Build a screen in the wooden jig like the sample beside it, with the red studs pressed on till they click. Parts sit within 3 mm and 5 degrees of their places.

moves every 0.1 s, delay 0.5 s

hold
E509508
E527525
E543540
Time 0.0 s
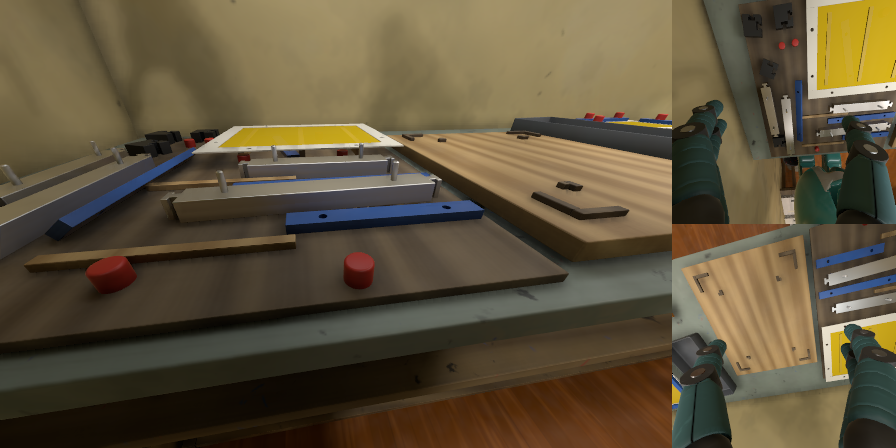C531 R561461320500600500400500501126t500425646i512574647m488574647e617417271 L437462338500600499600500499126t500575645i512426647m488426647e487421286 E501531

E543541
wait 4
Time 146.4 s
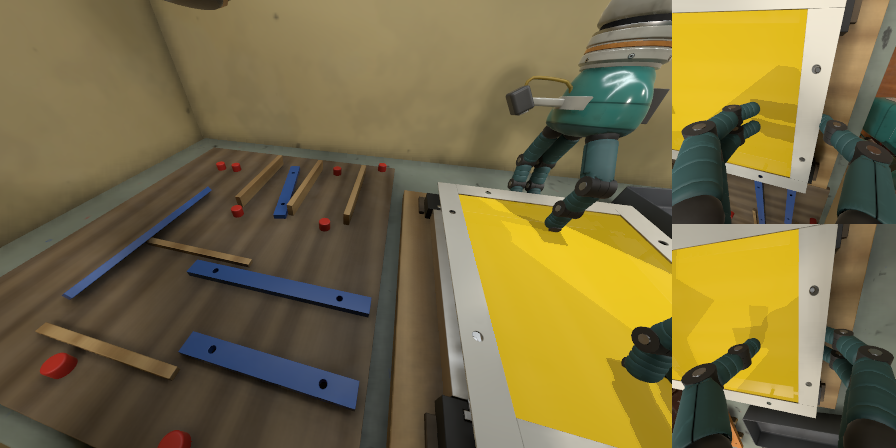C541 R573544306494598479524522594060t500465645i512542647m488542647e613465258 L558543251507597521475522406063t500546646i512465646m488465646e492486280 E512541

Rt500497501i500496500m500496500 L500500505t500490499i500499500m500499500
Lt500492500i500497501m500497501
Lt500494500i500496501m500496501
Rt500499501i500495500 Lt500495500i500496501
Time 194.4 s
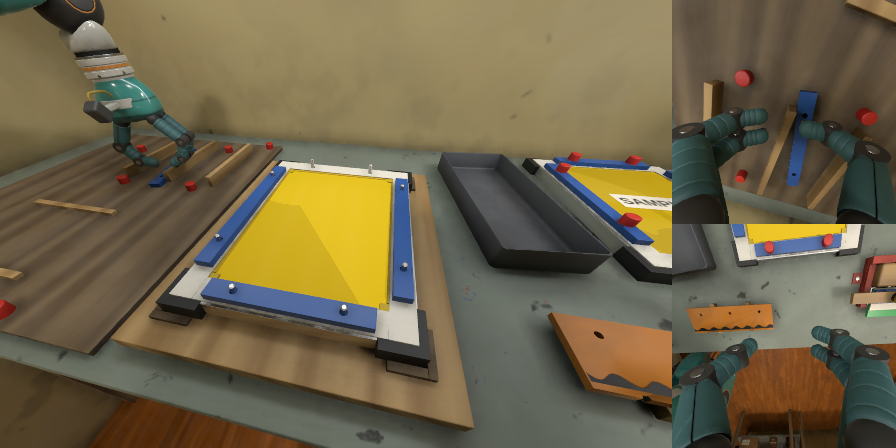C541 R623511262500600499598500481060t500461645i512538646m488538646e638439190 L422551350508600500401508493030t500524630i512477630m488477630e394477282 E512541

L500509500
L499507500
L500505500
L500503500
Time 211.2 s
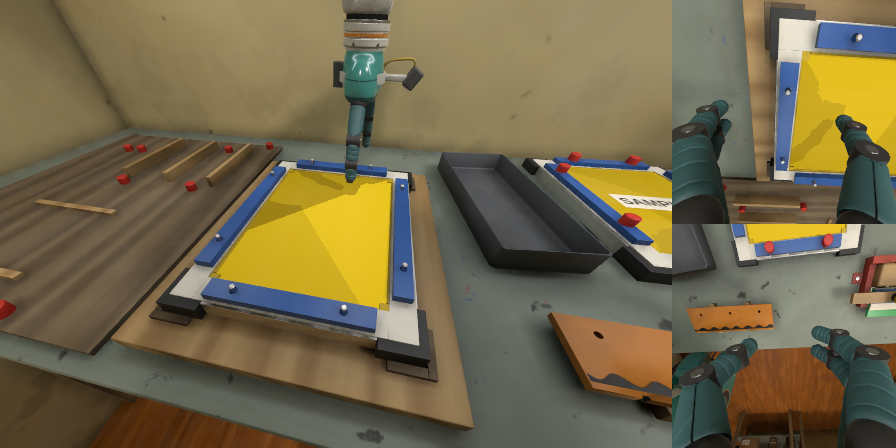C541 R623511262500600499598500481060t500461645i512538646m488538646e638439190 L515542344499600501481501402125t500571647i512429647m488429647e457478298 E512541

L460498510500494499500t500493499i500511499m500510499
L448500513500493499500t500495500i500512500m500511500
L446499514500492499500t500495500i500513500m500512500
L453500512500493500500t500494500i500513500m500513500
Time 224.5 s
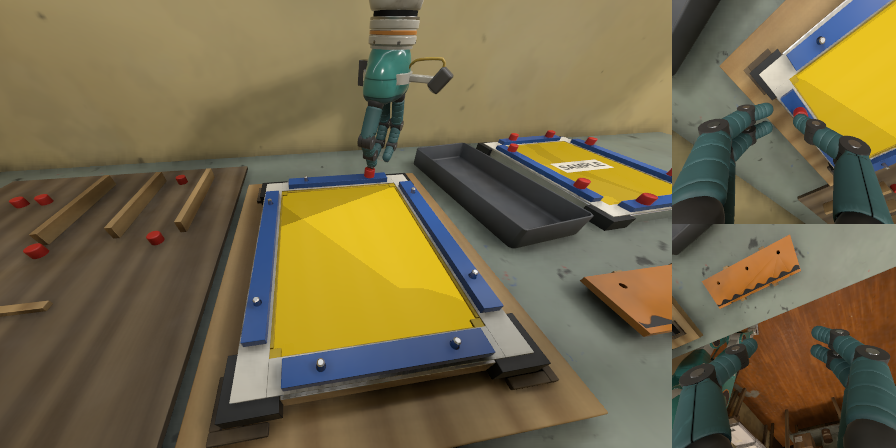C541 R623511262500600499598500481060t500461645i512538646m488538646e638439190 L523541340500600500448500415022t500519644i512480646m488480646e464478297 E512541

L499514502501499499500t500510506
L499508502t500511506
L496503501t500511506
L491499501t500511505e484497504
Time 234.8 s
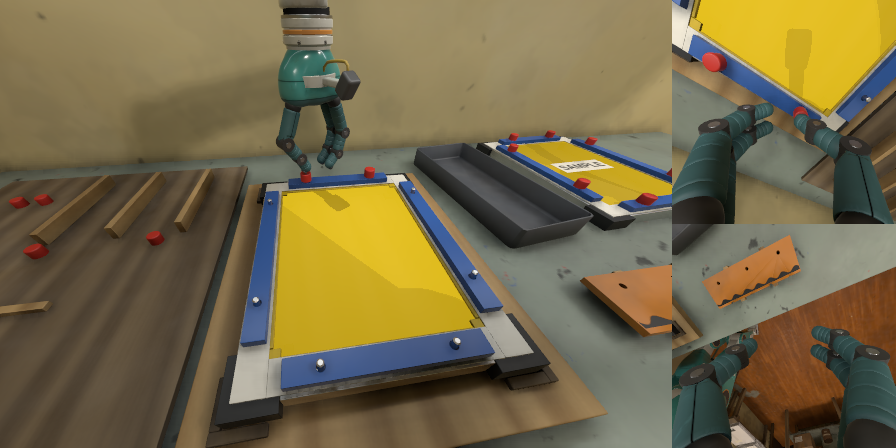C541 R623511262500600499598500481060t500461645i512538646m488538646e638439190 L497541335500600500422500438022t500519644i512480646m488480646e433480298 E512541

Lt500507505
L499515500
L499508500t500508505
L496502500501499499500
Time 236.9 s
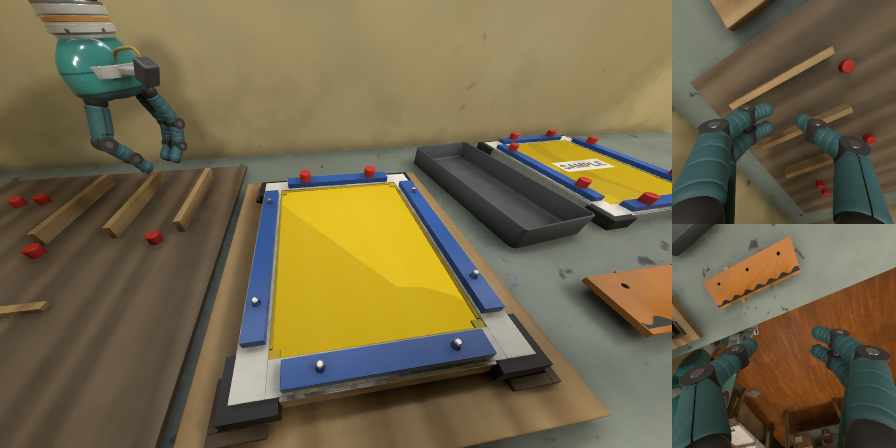C541 R623511262500600500598500481060t500461645i512538646m488538646e638439190 L431539332501600501464501407024t500521645i512480646m488480646e384470274 E512541

L445512498500488500500
L456517498500490501500
L470517498500493501500
L484514499
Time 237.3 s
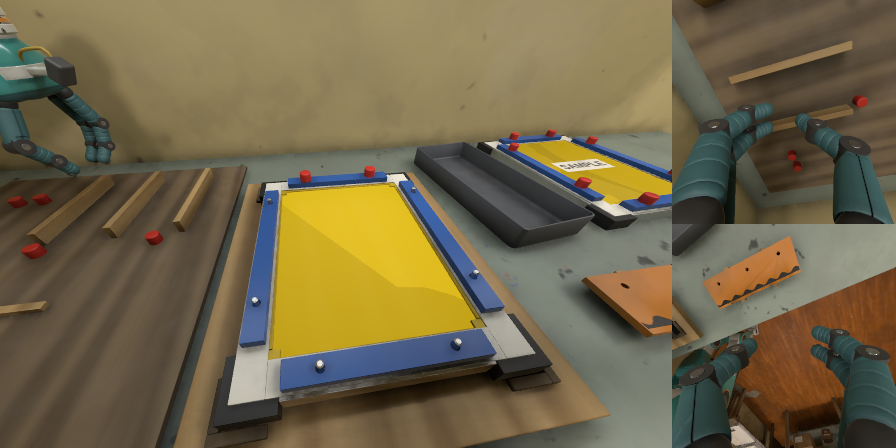C541 R623511262500600500598500481060t500461645i512538646m488538646e638439190 L403538331500600501486501401024t500521645i512480646m488480646e375464262 E512541

L494509500500499500500
L498505500
hold
hold
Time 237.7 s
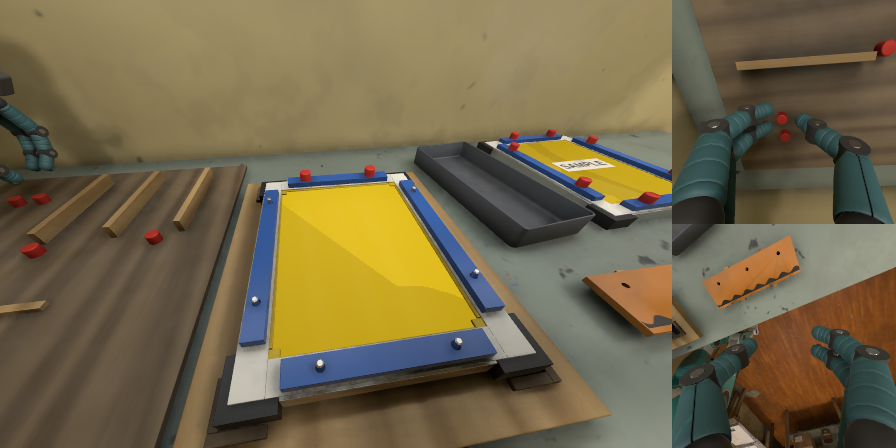C541 R623511262500600499598500481060t500461645i512538646m488538646e638439190 L379543330500600501504501400024t500521645i512480646m488480646e372463258 E512541

hold
L501505500
L501510500
L500514500
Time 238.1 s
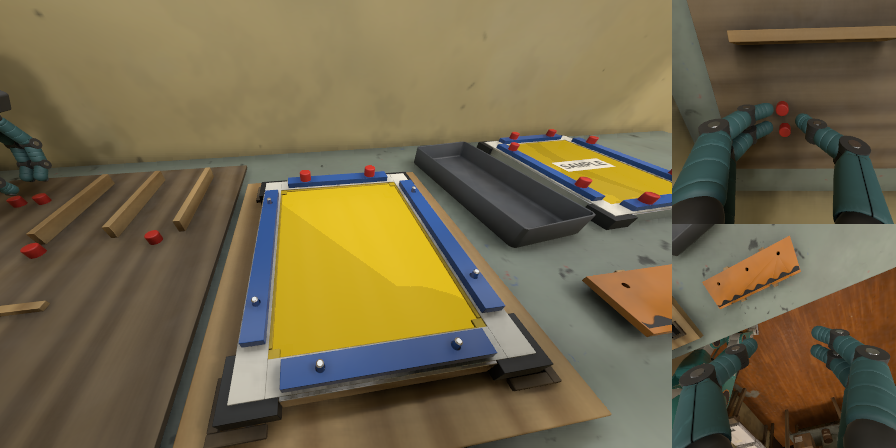C541 R623511262500600499598500481060t500461645i512538646m488538646e638439190 L375547329500600501507501400024t500521645i512480646m488480646e372465258 E512541

L500514500
L500512500
L500509500t500496500i500503500m500504500
L500506500i500504500
L500504500t500496500m500505500
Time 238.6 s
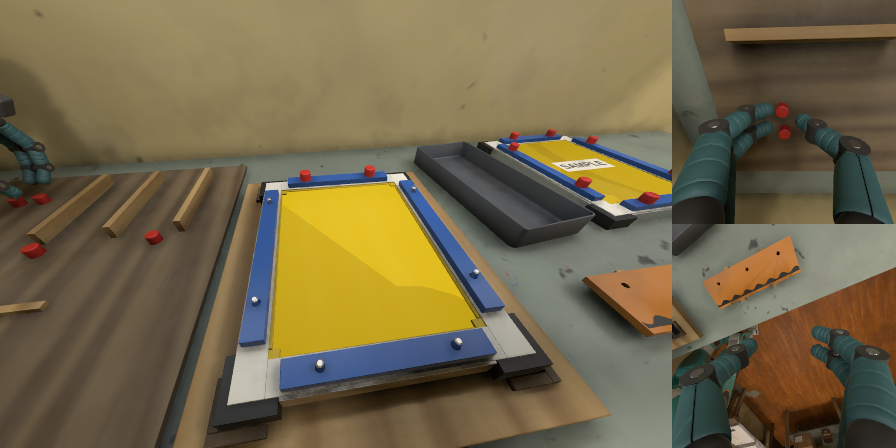C541 R623511262500600499598500481060t500461645i512538646m488538646e638439190 L375549329500600501507501400024t500521645i512480646m488480646e373466258 E512541

Lt500496500i500504500m500505500
Lt500496500i500504500m500505500
Lt500496500i500504500
Lt500496498i500503499m500503498
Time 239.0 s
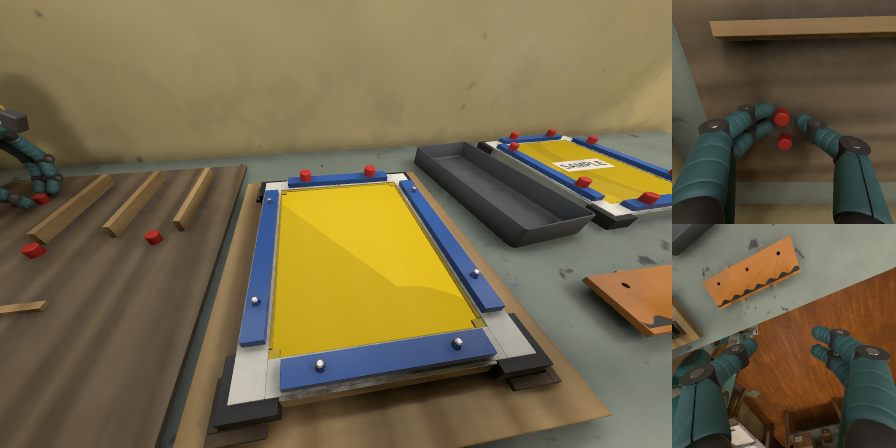C541 R623511262500600499598500481060t500461645i512538646m488538646e638439190 L375554329500600501507501400023t500521645i512481646m488481646e373468259 E512541

Lt500486494i500509496m500511495
Lt500478489i500515493m500517492
L500499500
L503492500i500514494m500518492
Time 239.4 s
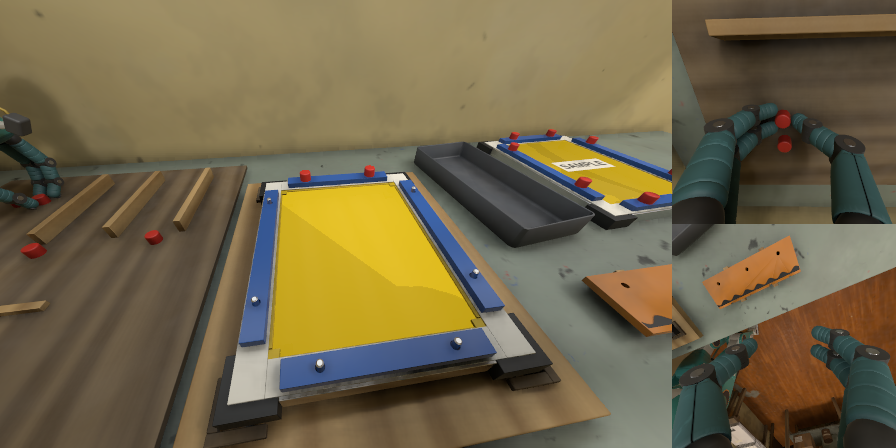C541 R623511262500600499598500481060t500461645i512538646m488538646e638439190 L375555329500600501507501400013t500516645i512486646m488486647e373469259 E512541

L509482499500501500500t500482491m500517493
L524472499500505500500
L540465498500509500500t500483491
L555466498500511500500t500483492i500512495m500516493
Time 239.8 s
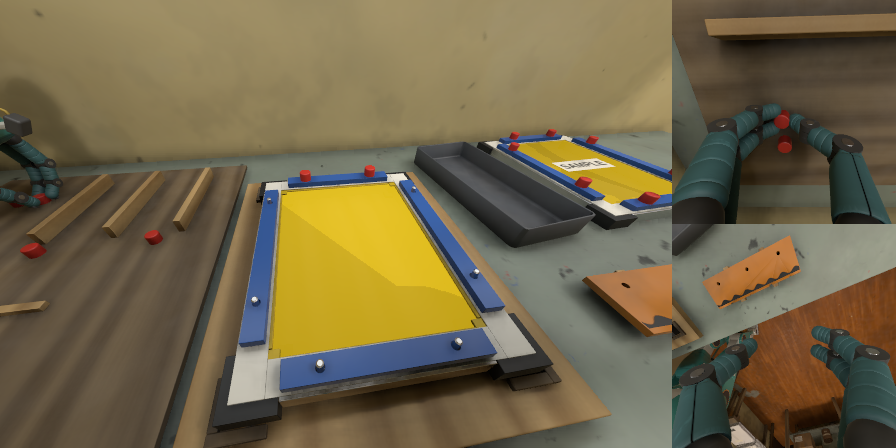C541 R623511262500600499598500481060t500461645i512538646m488538646e638439190 L375555329500600501507501400007t500512644i512489645m488488646e373469259 E512541

L564473497500513500500e506491509
L568486497499514500500t500484492
L568494497499514500500
L568501497499514500500
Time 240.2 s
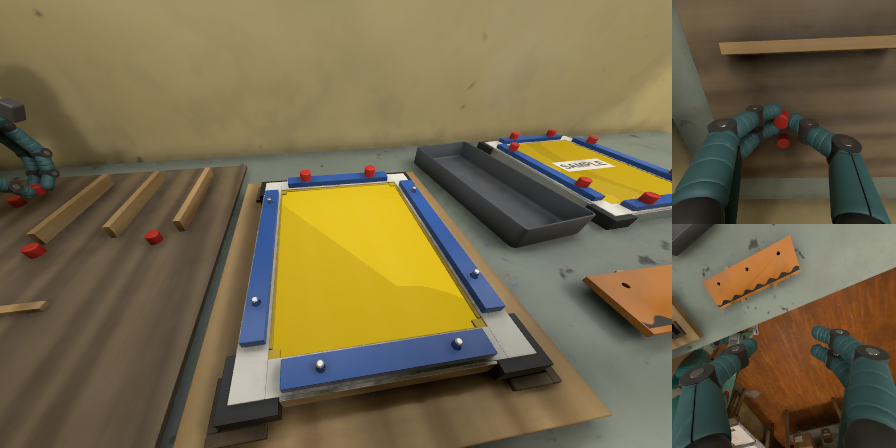C541 R623511262500600499598500481060t500461645i512538646m488538646e638439190 L380548329500600501504501400006t500512644i512489645m488488646e373465258 E512541

L568500498500514499500
L568500497500514499500
L568500497500514500500
L568501497500514500500e534513532
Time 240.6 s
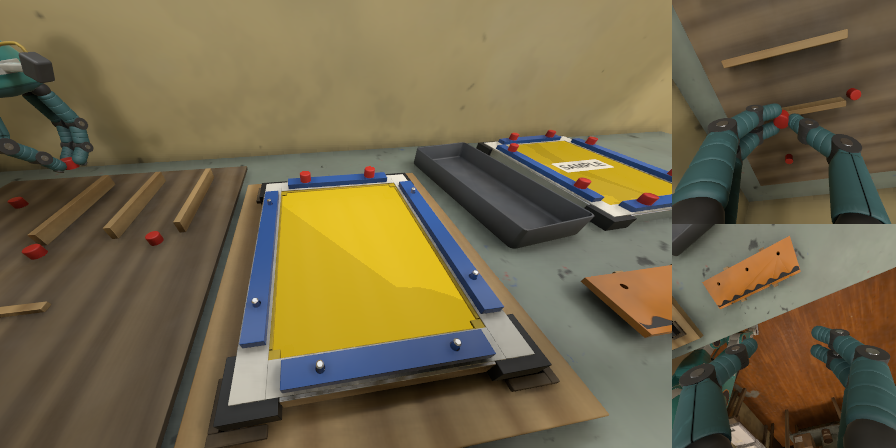C541 R623511262500600500598500481060t500461645i512538646m488538646e638439190 L405537328499600502486502401006t500512644i512489645m488488646e375462261 E512541

L568501497500513499500
L567500497500513499500
L567499497500514500500
L568500497500514500500
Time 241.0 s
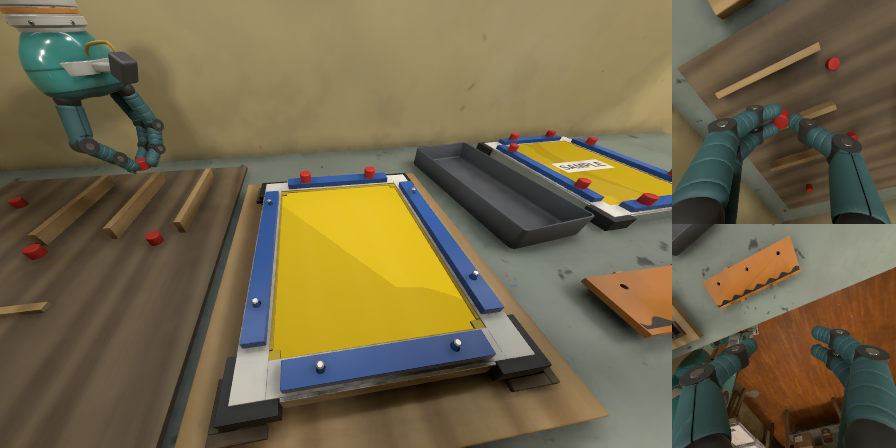C541 R623511262500600499598500481060t500461645i512538646m488538646e638439190 L435537327500600501465501406006t500512644i512489645m488488646e383469273 E512541

L568501497500514500500
L567501497500514500500
L567500497500514499500e559501514
L568500497500514500500e561498510
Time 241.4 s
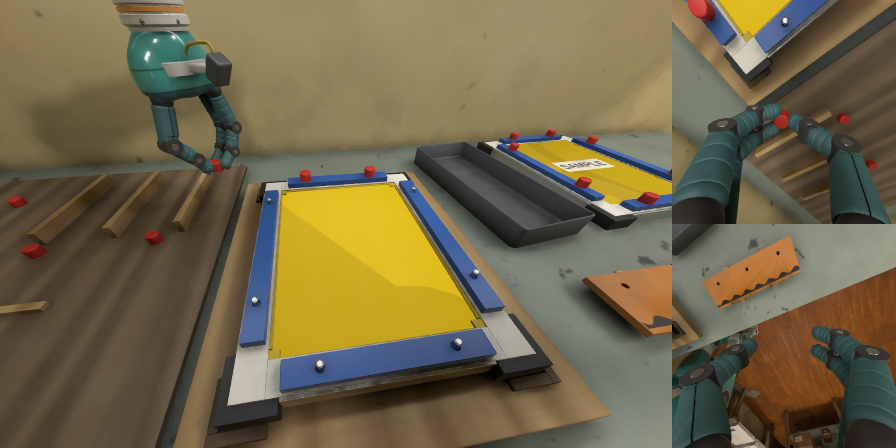C541 R622511262500600499598500481060t500461645i512538646m488538646e638439190 L464537326501600501447502415006t500512644i512489645m488488646e400475286 E512541

L567500497501514500500e563498505
L562501497501513500500e560498500
L556499498501511499500
L544500497500509499500
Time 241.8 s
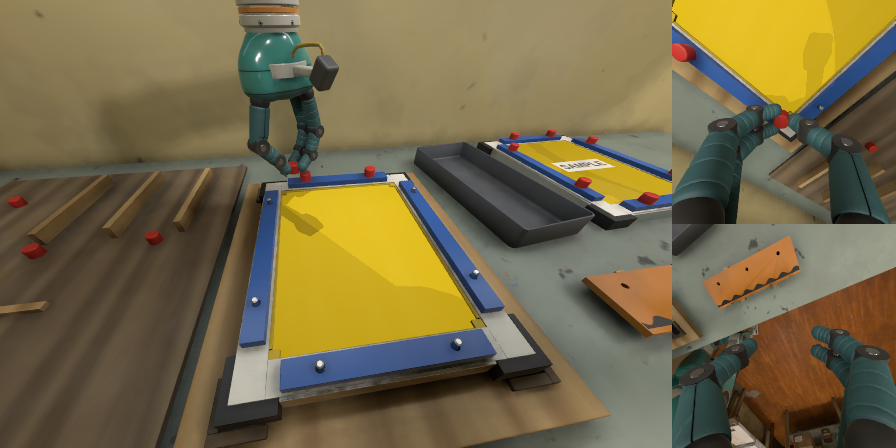C541 R623511262500600499598500481060t500461645i512538646m488538646e638439190 L493537325501600501431501428006t500512644i512489645m488488646e424479296 E512541

L530501498500506499500
L516505500500503500500
L507509500500502500500
L502509500
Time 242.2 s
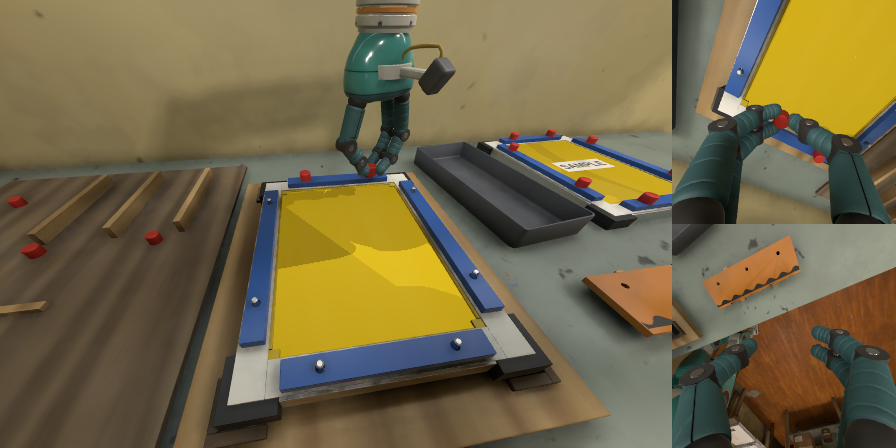C541 R623511262500600499598500481060t500461645i512538646m488538646e638439190 L521537324501600501417501444006t500512644i512489645m488488646e451478299 E512541

L500508500501500499500
L500505500
hold
hold
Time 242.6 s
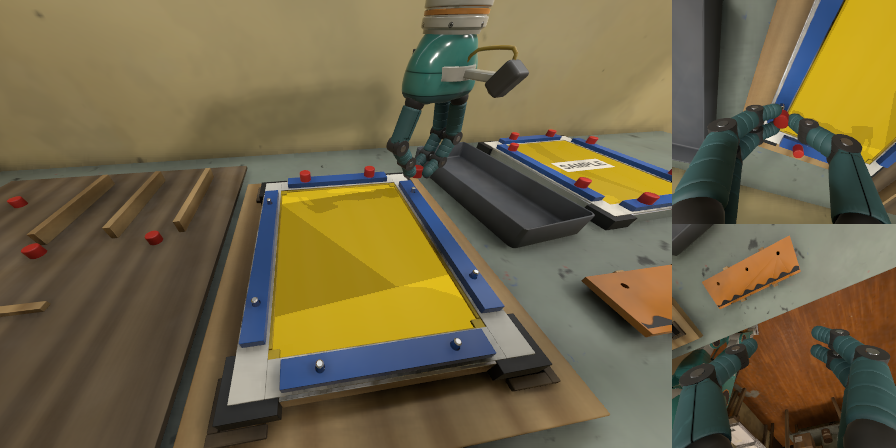C541 R623511262500600499598500481060t500461645i512538646m488538646e638439190 L535538323501600500412501452006t500512644i512489645m488488646e465477296 E512541

L499502500499500500500
L498504500
L499504500
L499503500t500485493i500511496
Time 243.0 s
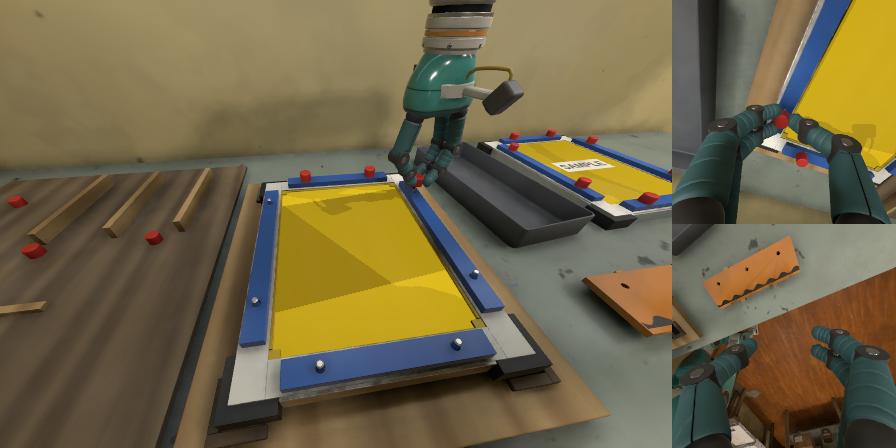C541 R623511262500600499598500481060t500461645i512538646m488538646e638439190 L536541323502600501412502453006t500512644i512489645m488488646e466479296 E512541

L500504499
L500505500
hold
hold
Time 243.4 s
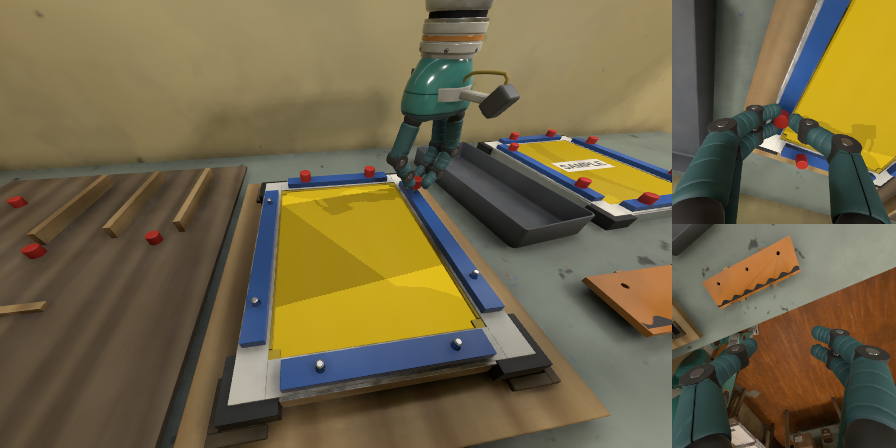C541 R623511262500600499598500481060t500461645i512538646m488538646e638439190 L536542323502600500412501453006t500512644i512489645m488488646e466480296 E512541

L499504499
hold
hold
L499503499
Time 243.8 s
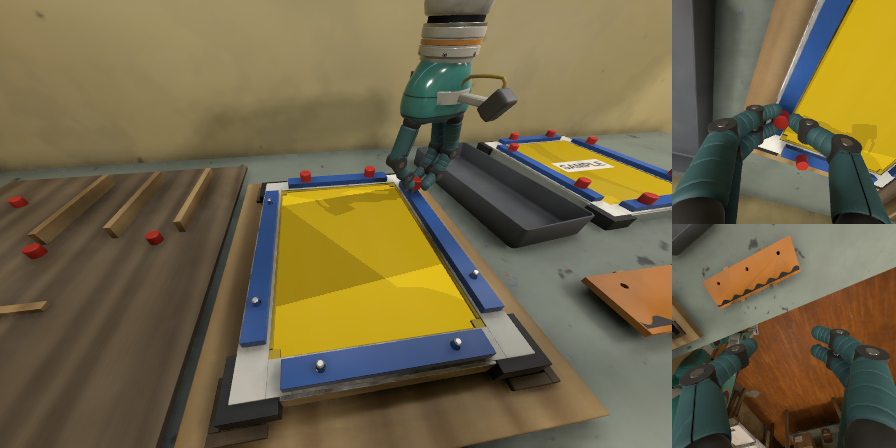C541 R623511262500600499598500481060t500461645i512538646m488538646e638439190 L536543323502600500412502453006t500512644i512489645m488488646e466480295 E512541

L500501499
L500499499
L500497499
L500496500501500501500
hold
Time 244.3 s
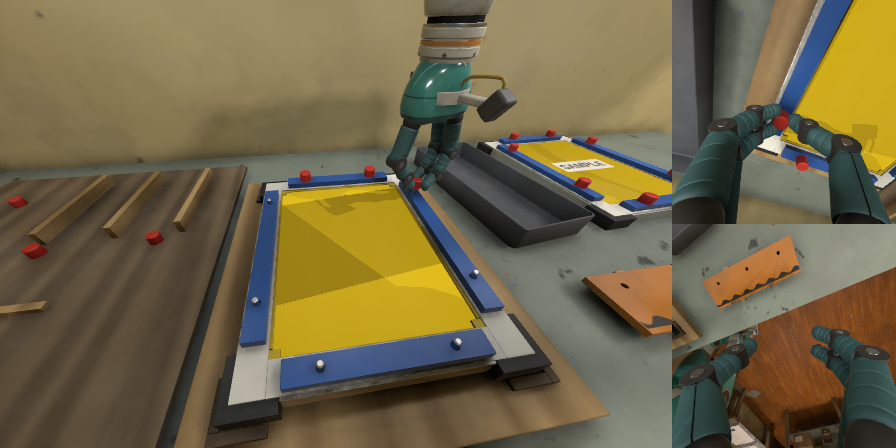C541 R623511262500600499598500481060t500461645i512538646m488538646e638439190 L536543323502600500412502453006t500512644i512489645m488488646e465480295 E512541

L500499500500500500500
L500500500t500486494i500510496m500515493
hold
hold
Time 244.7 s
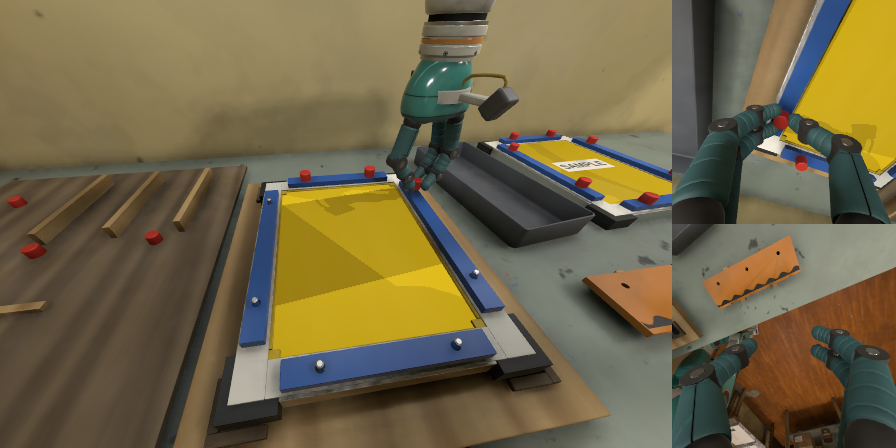C541 R623511262500600499598500481060t500461645i512538646m488538646e638439190 L536542323502600500412501453006t500512644i512490645m488488646e465480296 E512541

L500501500
L500502500
L500503500499500499500
L500504500
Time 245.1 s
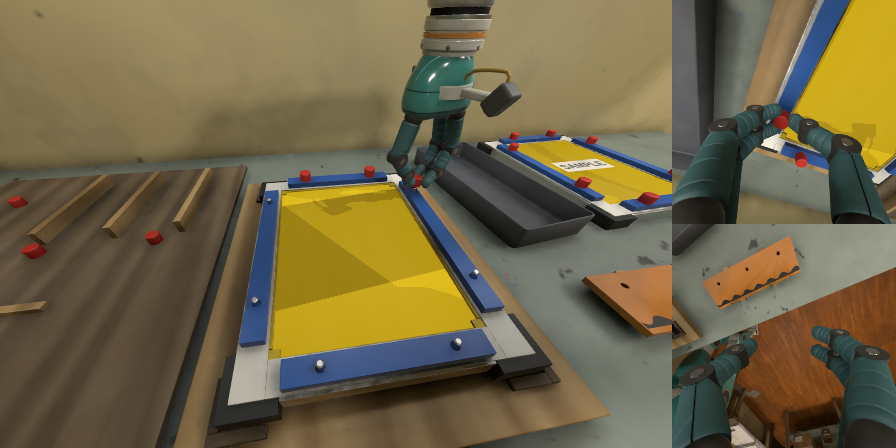C541 R623511262500600499598500481060t500461645i512538646m488538646e638439190 L536542323501600501412501452006t500512644i512490645m488488646e466479296 E512541

hold
hold
L499501500
hold
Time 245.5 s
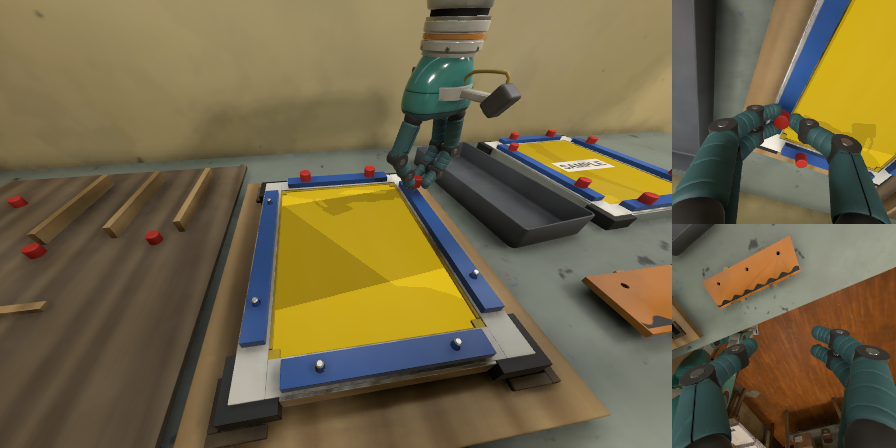C541 R623511262500600499598500481060t500461645i512538646m488538646e638439190 L536542323501600501412501452007t500512644i512490645m488489646e466480296 E512541

L499501499
L500500499
hold
L501500500t500486494i500509496m500514494
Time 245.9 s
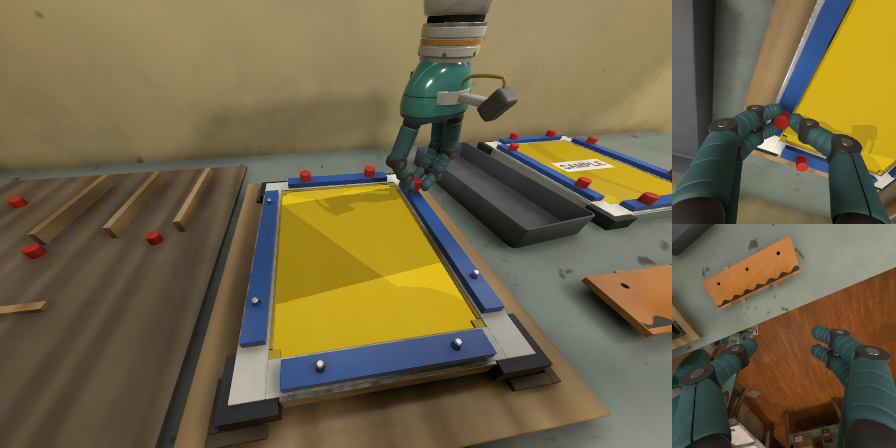C541 R623511262500600499598500481060t500461645i512538646m488538646e638439190 L536543323502600500412502452007t500512644i512490645m488489646e465480295 E512541

hold
L501500501
hold
hold
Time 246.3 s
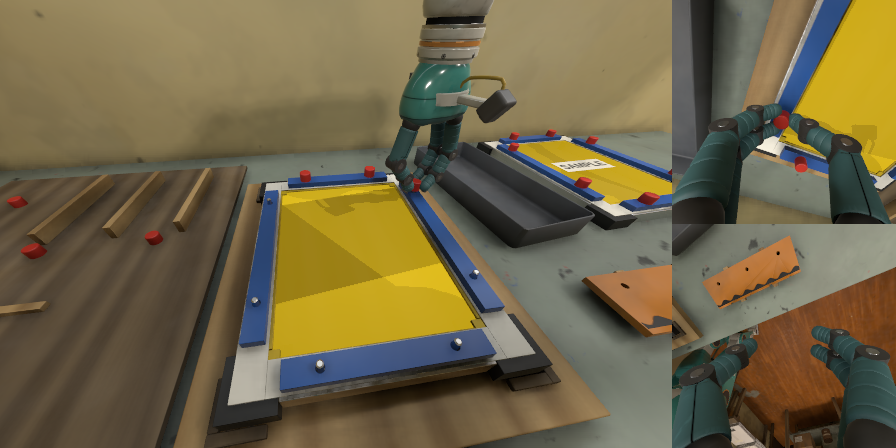C541 R623511262500600499598500481060t500461645i512538646m488538646e638439190 L535543322502600500412502452007t500512644i512490645m488489646e465481295 E512541

L500500501
L499501501
L499501500
L500502500
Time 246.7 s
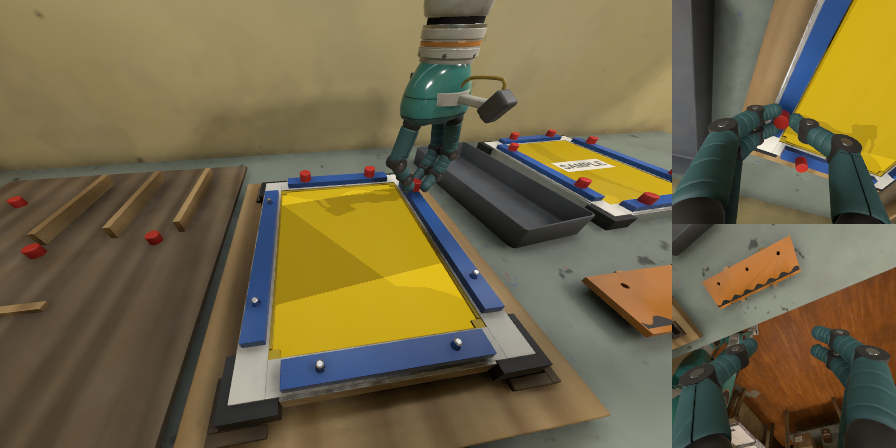C541 R623511262500600499598500481060t500461645i512538646m488538646e638439190 L536543323502600500412502452007t500513645i512490645m488489646e465480295 E512541

hold
hold
hold
L500501500t500493497i500504498m500507497
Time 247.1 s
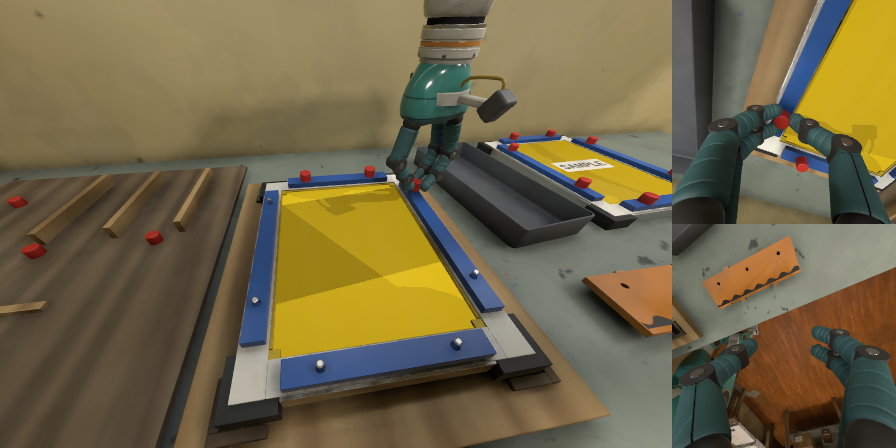C541 R623511262500600499598500481060t500461645i512538646m488538646e638439190 L536543323502600500412502453007t500513645i512490645m488489646e465480295 E512541

Lt500501500i500501500m500501500
L500502500t500501500i500499500m500499500
Lt500502500i500497500m500497500
L500496500t500503500i500496500m500496500
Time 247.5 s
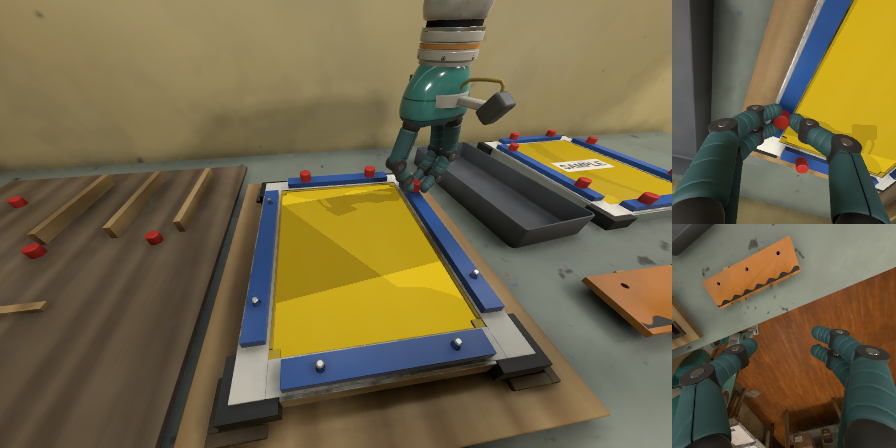C541 R623511262500600499598500481060t500461645i512538646m488538646e638439190 L536544323502600500412502452007t500513645i512490645m488489646e465481295 E512541

L501491500t500505500i500493500m500494500
L505489502500500501500t500505500i500493501m500494500
L509492505m500496501
L512496506500500501500
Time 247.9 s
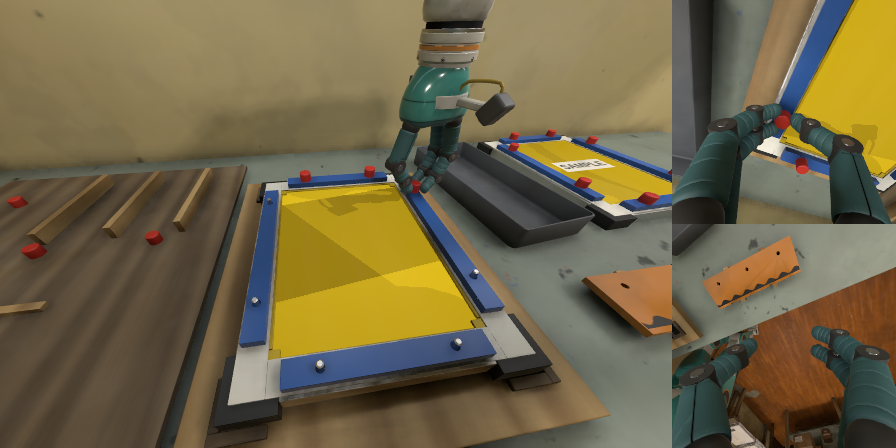C541 R623511262500600499598500481060t500461645i512538646m488538646e638439190 L536544323502600500412502452010t500515645i512489645m488488646e465481295 E512541

L512499507500500501500
L508501504
L503502502
L500505501
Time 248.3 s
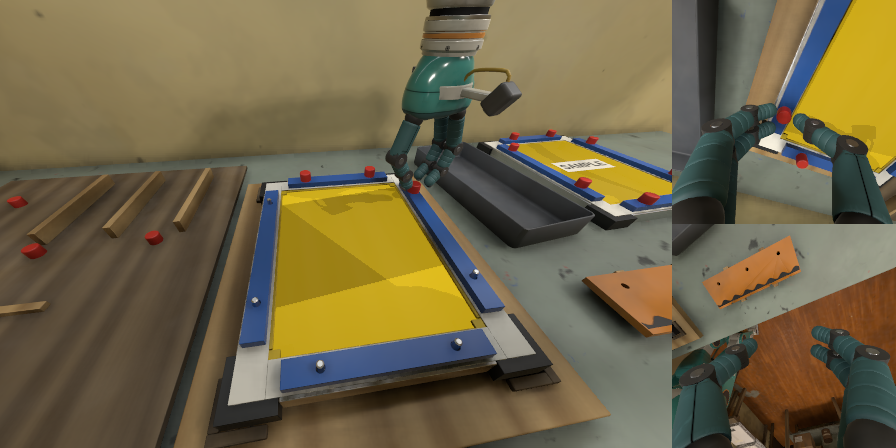C541 R623511262500600499598500481060t500461645i512538646m488538646e638439190 L536541323501600500412501452020t500520645i512483645m488482646e467479295 E512541

L499508500
L499511499t500501501
L499515500
L499517500
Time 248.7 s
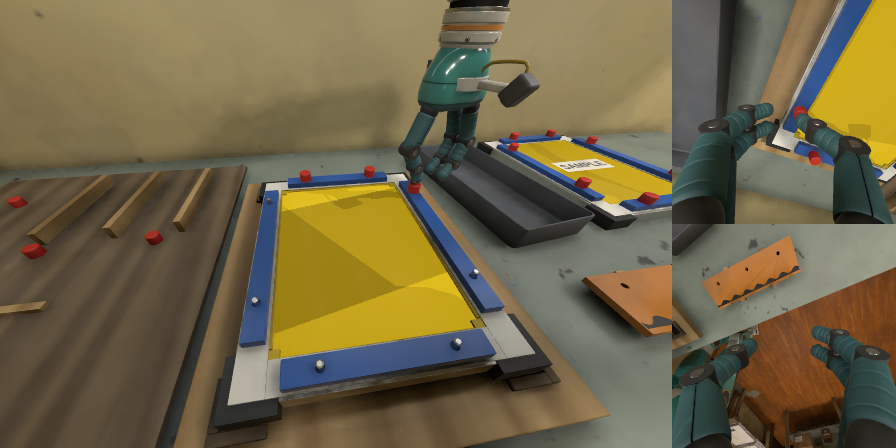C541 R623511262500600499598500481060t500461645i512538646m488538646e638439190 L541540325500600499412500452024t500521645i512481646m488480647e474478293 E512541

L499519500t500503503
L499519500t500504504
Lt500506505
Lt500507505
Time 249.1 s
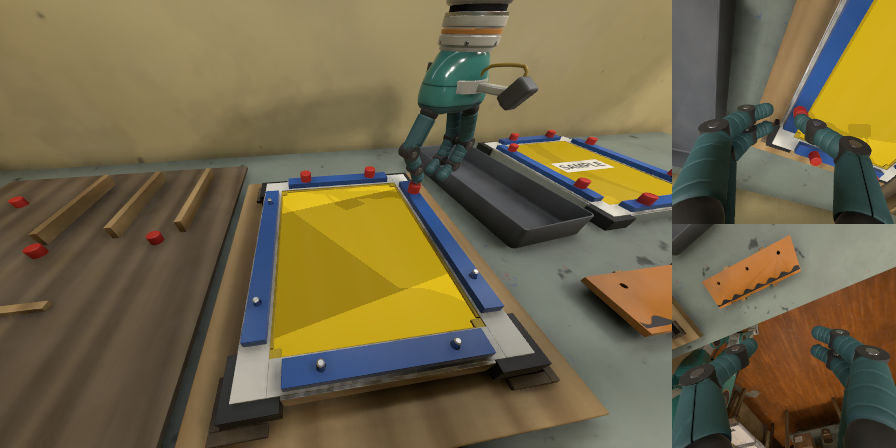C541 R623511262500600499598500481060t500461645i512538646m488538646e638439190 L541541326500600500412500452022t500519644i512480646m488480647e474478293 E512541

Lt500508506
L501518501t500509506
L500512501t500510506
L499505501t500510505
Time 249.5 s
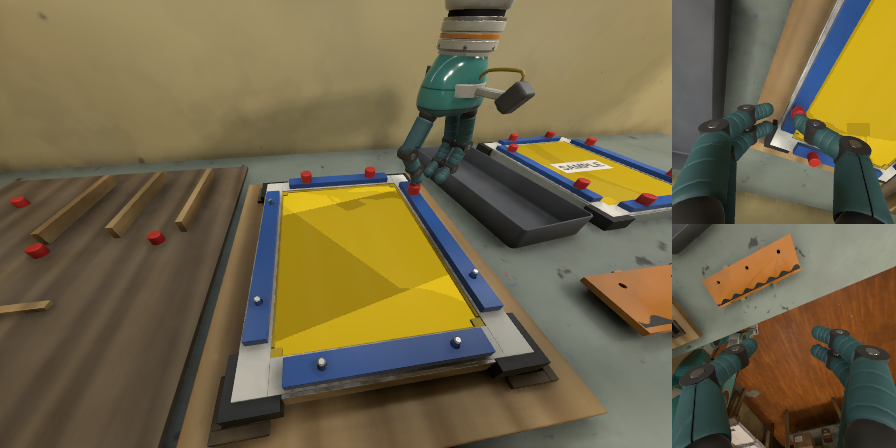C540 R623511262500600499598500481060t500461645i512538646m488538646e638439191 L540542326499600499412499453020t500518643i512480646m488480647e475478293 E512541

L495497501501499498500t500511505e486497506
L487491500501497499500t500511504
L469491500501494499500t500509502
L454495500500492499500t500498498
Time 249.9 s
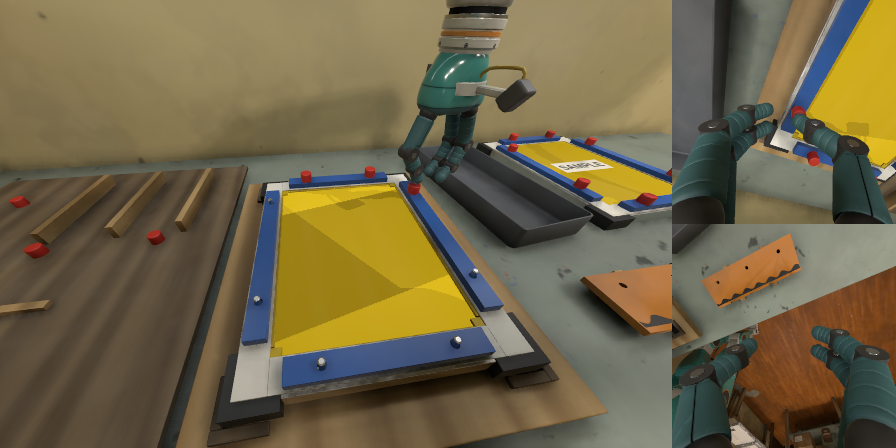C540 R623511262500600499598500481060t500461645i512538646m488538646e638439191 L540541326499600499412498453021t500518644i512480646m488480647e475478293 E512541

L442500502500490499500t500494497
L437501502500488499500t500493497
L435501501499488500500t500496498e436501500
L435501500499488500500e439498495
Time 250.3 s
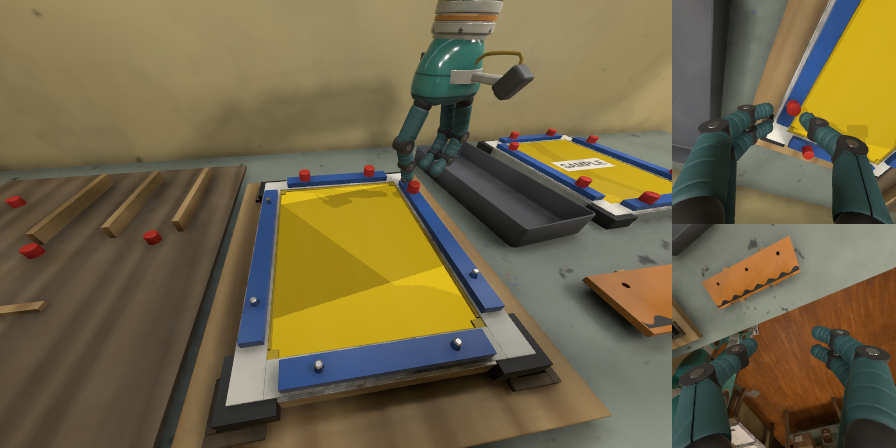C541 R622511262500600499598500481060t500461645i512538646m488538646e638439190 L536538325499600500413499450030t500528649i512480646m488480647e470476295 E512541

L436501500499488500500e441498491
L436502501499488500500e443498486
L435502501499488501500
L436500501500488501500
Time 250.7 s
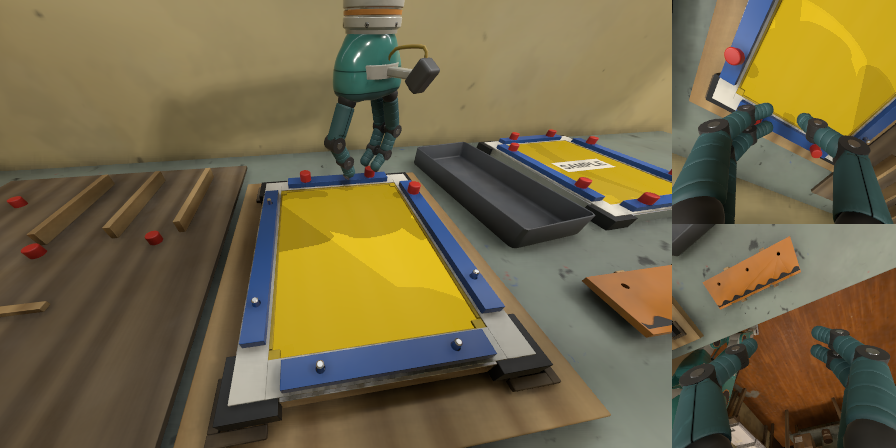C541 R623511262500600500598500481060t500461645i512538646m488538646e638439190 L512537326501600501422501437025t500522646i512480646m488480647e445479299 E512541

L436501501500488500500
L435501501500488500500
L435501501500489500500
L436501501499489500500
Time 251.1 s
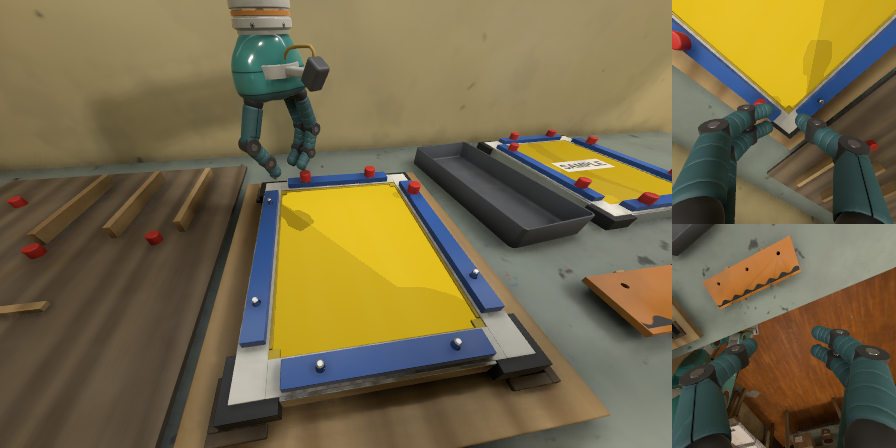C541 R623511262500600500598500481060t500461645i512538646m488538646e638439190 L484537326501600501435501424024t500521646i512480646m488480647e419478295 E512541

L436501501499488500500e466482471
L435501501500488500500
L435501501500488501500
L435500501500488501500
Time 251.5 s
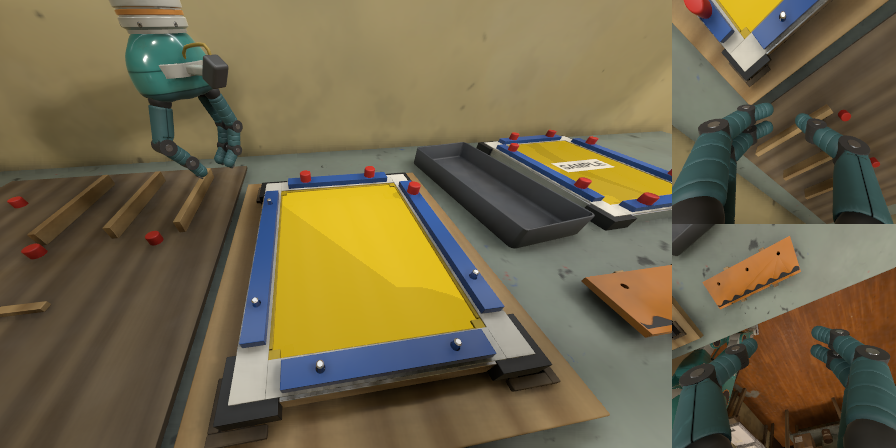C541 R623511262500600500598500481060t500461645i512538646m488538646e638439190 L456537326501600501449501414024t500521646i512480646m488480647e397475284 E512541

L435501500500488500500
L436501501500488500500
L436500501500488500500
L436502501500488500500
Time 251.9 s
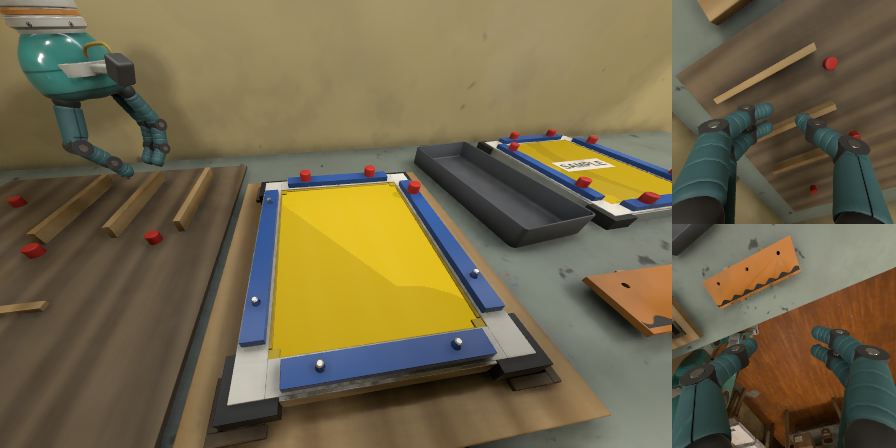C541 R623511262500600499598500481060t500461645i512538646m488538646e638439190 L428537327501600501465501406024t500521646i512480646m488480647e382467271 E512541

L437507501500489501500
L443513501500490501500
L452517500500491500500
L464519500500493500500
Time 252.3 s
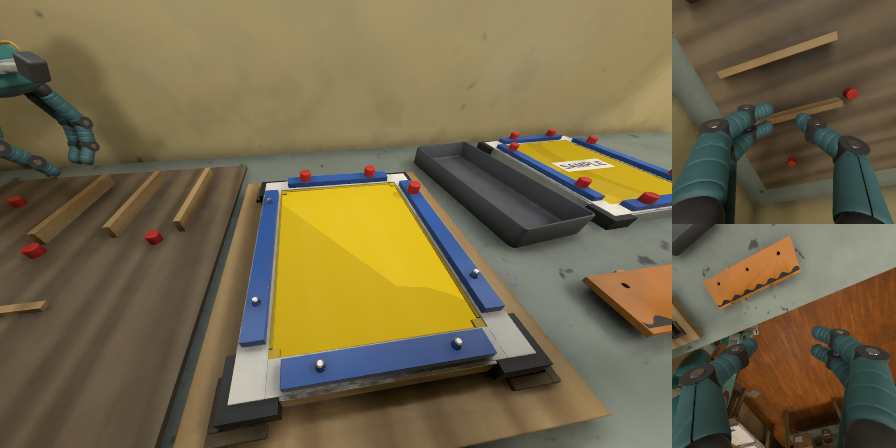C541 R623511262500600500598500481060t500461645i512538646m488538646e638439190 L400537327500600501482501402024t500521646i512480646m488480647e374461260 E512541

L479516501500496501500
L490512500500498501500
L496506500
hold
